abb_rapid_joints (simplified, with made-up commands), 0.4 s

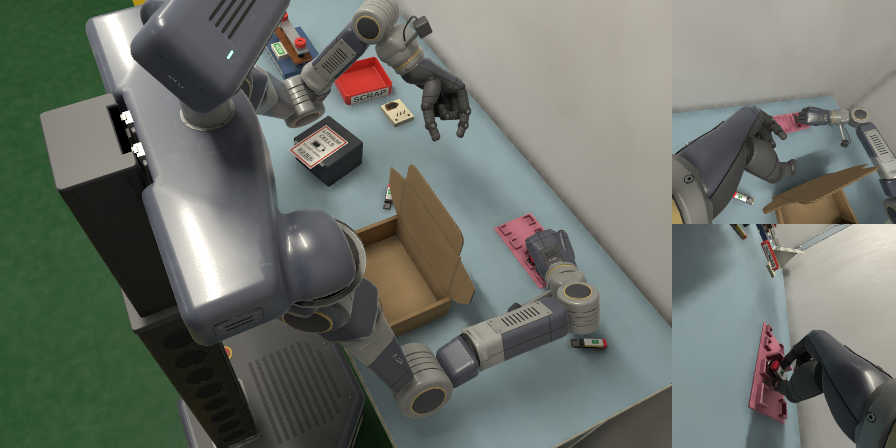R joints 34 36 -34 62 79 -69 -107, 605 -158 26, 51 27 -82, 5 94 34, 4, tips 16 31 124, 16 57 125, 6 44 66, -10 42 59, -22 41 53. L joints 27 49 -36 113 59 -97 65, 449 32 277, -19 -71 -67, -97 6 21, 22, tips 15 -21 124, 15 -72 125, 6 -44 74, -10 -41 66, -22 -39 60. Torso joints 586. Base. Camera -37 -545 1032, 23 52 -82, 91 -42 -1
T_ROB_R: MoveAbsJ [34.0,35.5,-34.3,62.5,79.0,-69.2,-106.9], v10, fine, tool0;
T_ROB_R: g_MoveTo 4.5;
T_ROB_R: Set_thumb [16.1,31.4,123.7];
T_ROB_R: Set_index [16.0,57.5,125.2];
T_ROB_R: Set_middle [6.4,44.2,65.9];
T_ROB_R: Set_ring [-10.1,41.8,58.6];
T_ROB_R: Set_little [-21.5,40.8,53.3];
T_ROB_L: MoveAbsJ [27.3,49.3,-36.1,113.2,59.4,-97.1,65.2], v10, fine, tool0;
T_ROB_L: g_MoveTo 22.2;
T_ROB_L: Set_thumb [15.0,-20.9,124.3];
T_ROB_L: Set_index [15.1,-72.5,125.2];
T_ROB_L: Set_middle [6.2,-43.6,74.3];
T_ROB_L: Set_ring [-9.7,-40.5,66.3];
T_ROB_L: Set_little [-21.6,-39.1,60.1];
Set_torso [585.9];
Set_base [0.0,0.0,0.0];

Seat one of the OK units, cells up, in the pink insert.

T_ROB_R: MoveAbsJ [34.7,35.1,-35.0,61.4,81.4,-67.1,-111.9], v20, fine, tool0;
T_ROB_R: g_MoveTo 0.0;
T_ROB_R: Set_thumb [16.4,34.9,122.8];
T_ROB_R: Set_index [16.5,53.8,124.0];
T_ROB_R: Set_middle [6.4,44.3,66.1];
T_ROB_R: Set_ring [-10.2,41.8,58.5];
T_ROB_R: Set_little [-21.1,40.8,53.4];
T_ROB_L: g_MoveTo 22.5;
T_ROB_L: Set_thumb [15.3,-21.0,124.9];
T_ROB_L: Set_index [15.0,-72.7,125.2];
T_ROB_L: Set_middle [6.2,-43.7,73.7];
T_ROB_L: Set_ring [-9.8,-40.8,65.9];
T_ROB_L: Set_little [-21.4,-39.1,60.2];
